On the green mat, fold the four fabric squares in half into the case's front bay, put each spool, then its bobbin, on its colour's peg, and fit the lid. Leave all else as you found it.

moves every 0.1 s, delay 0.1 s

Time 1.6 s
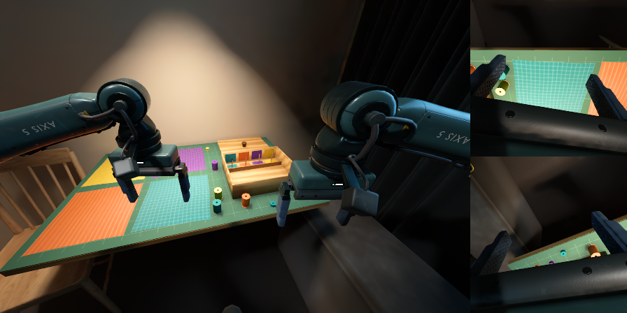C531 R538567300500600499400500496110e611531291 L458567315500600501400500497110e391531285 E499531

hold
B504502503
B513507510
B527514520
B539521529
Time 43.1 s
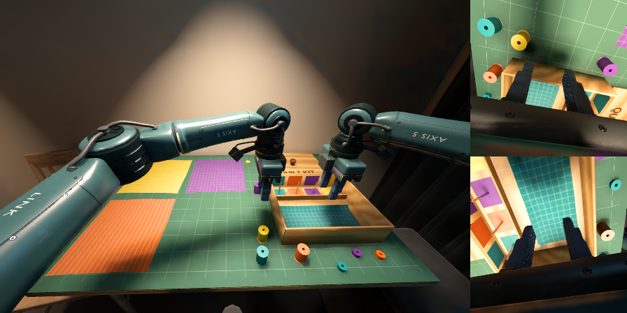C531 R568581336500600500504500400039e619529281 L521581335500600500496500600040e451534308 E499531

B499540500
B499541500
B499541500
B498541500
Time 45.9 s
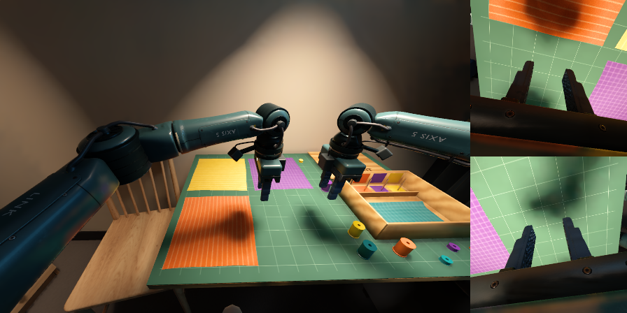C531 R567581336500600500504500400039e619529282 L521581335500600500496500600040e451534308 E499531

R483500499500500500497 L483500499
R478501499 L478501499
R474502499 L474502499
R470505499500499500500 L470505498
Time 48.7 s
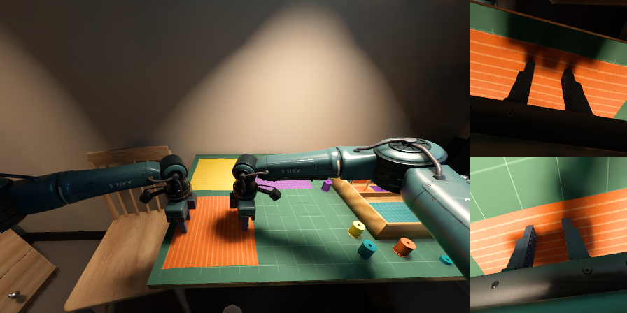C531 R508613332500600498505498400036e577540310 L461613331500600498496502600037e397551292 E499531

hold
hold
R500504499499499500497 L500504499499500500495
R500504498499499500493 L500504498499500500491
R500504496 L500504497
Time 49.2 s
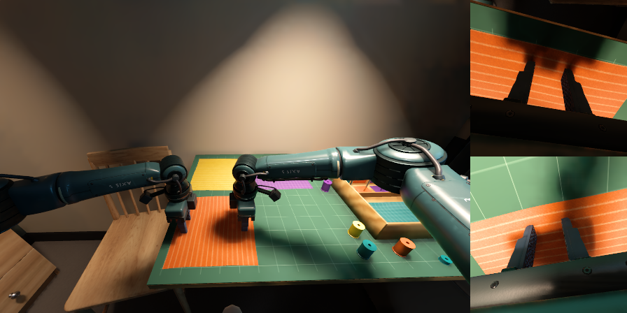C531 R508613332500600499506499400030e577540310 L461613331500600499496501600032e397551292 E499531

R501504494499500500494 L500503494498500500494
R501504494 L500503494
R501504494498500500495 L500503494498500500495
R501503493 L500503494
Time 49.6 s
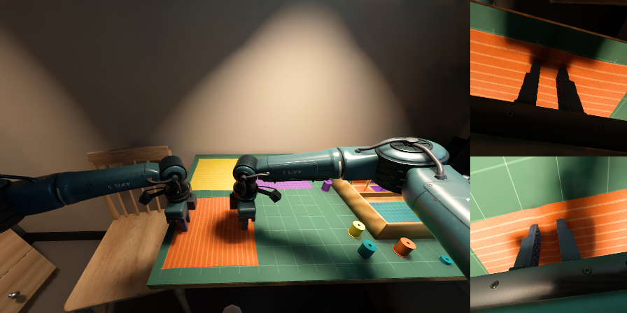C531 R508613331500600499506499400020e577540310 L461613330500600499496501600019e397551292 E499531

R501504494498500500494 L500503494499500500494
R500504494 L500503494
R500504494498500499493 L500503494498500500494
R501504493498500499493 L499503494498500500494
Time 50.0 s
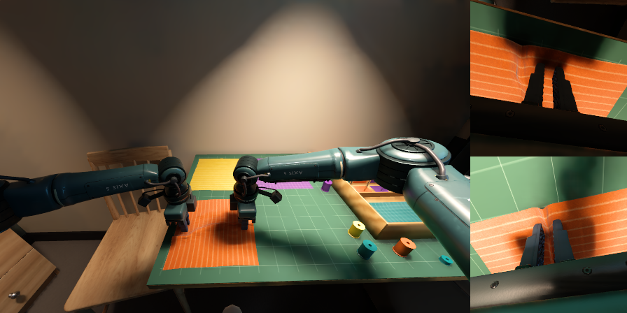C531 R508613330500600499506499400009e578540310 L462613329501600499496501600009e396551291 E499531

R501504493 L499503494498500500495
R501503493499500500495 L499503494
R501503494 L500503495
R501503495
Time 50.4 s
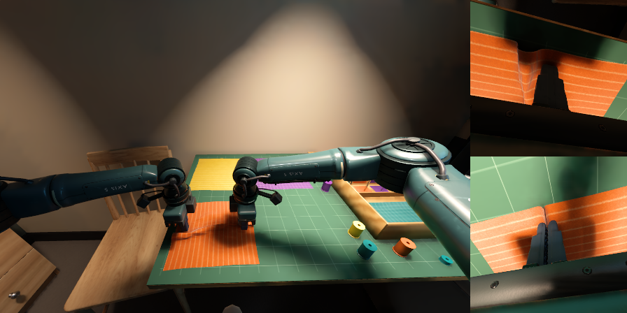C531 R508613329500600499506499400002e578539310 L461613327501600499496501600000e396551291 E499531

L500503496
hold
hold
hold
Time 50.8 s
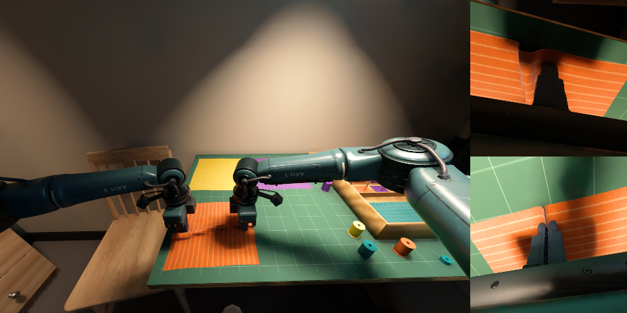C531 R508613328500600499505499400002e578539310 L462613327501600498496502600000e396551291 E499531

L499499498
L499495500
L500493508
L500494517
L499495524501500500500
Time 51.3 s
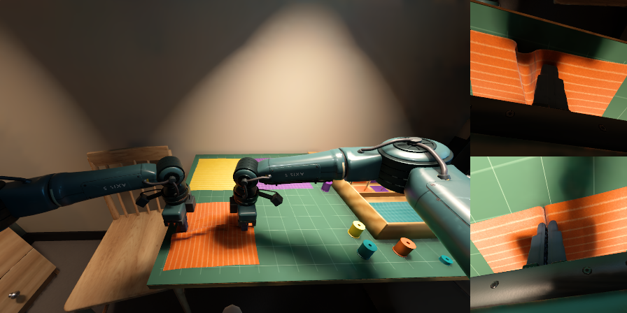C531 R508613328500600499505499400002e578539310 L461611328501600497496503600000e396550291 E499531

L499497527
L500500527
L500502524
L499504519501500501500
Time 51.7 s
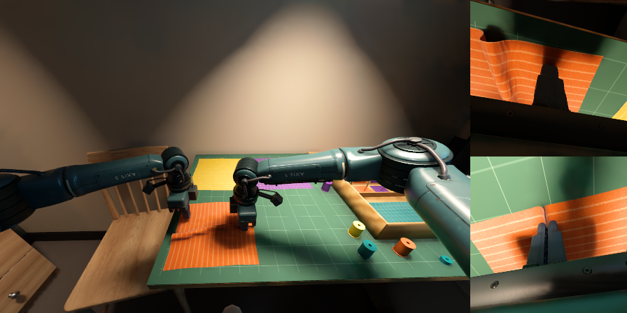C531 R508613328500600499505499400002e578539310 L461610339501600498496502600000e401550295 E499531

L499506514
L500508508
L500508504
L500506504
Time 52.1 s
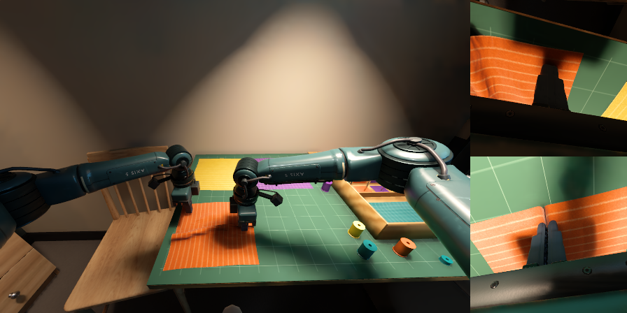C531 R508613328500600499505499400002e578539310 L461613344500600499496501600000e404551296 E499531

L500504506
L499504509
L499504511
L499504512
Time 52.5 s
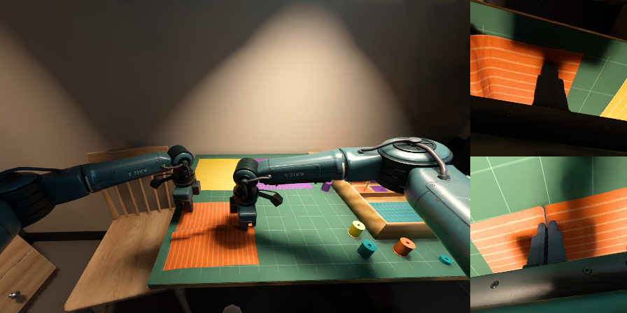C531 R508613328500600499505499400002e578539310 L461613346500600499496501600000e405551297 E499531

L499504513
L499504514
L499504514
L499504511
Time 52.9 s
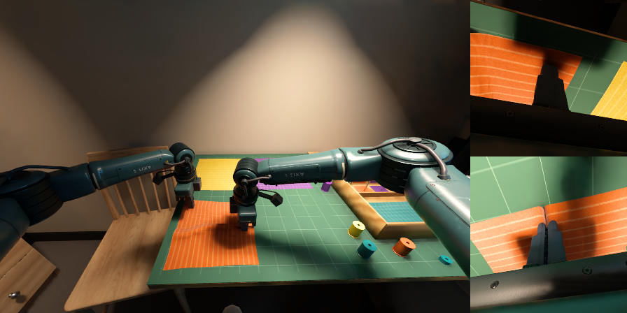C531 R508613328500600499505499400002e578539310 L461613351500600499496501600000e407552299 E499531

L499504509
L498501506
L499498504501500500540
L499493500500500500540e497492499
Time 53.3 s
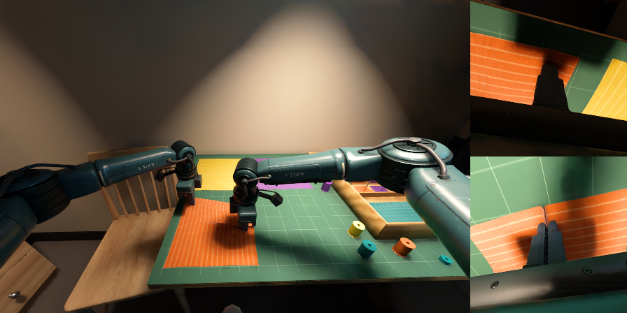C531 R508613328500600499505499400002e578539310 L460613354500600499496501600000e409551300 E499531

L500488495500500500540
L500489489
L501493483
L501496476
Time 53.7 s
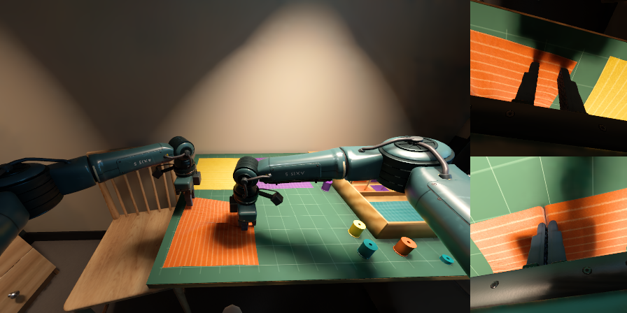C531 R508613328500600499506499400002e578539310 L460608351500600499496501600035e406548298 E499531

L501496471
L500497471
L500499473
L501501477
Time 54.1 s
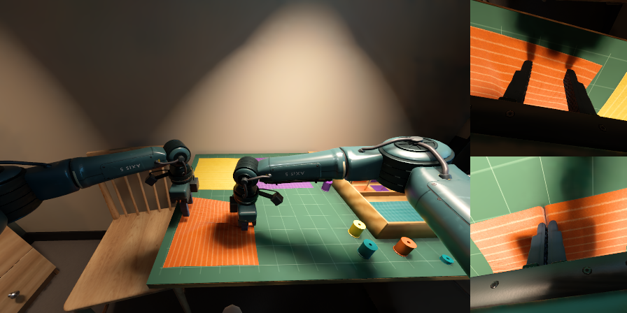C531 R508613328500600499505499400002e578539310 L461607340500600499496501600044e400547294 E499531

L501503481
L501506484
L500507487
L500505492
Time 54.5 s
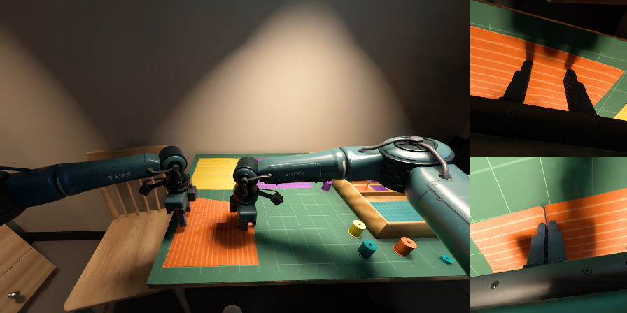C531 R508613328500600499505499400002e578539310 L461608332500600499496501600044e397548292 E499531

hold
L500501500
hold
L500501500
L500504500
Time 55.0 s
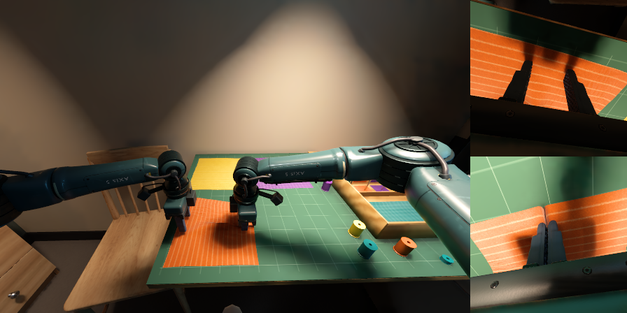C531 R508613328500600499505499400002e578539310 L461609330500600499496501600044e397548292 E499531

L500507499
L500509499
L500508500
L500507500
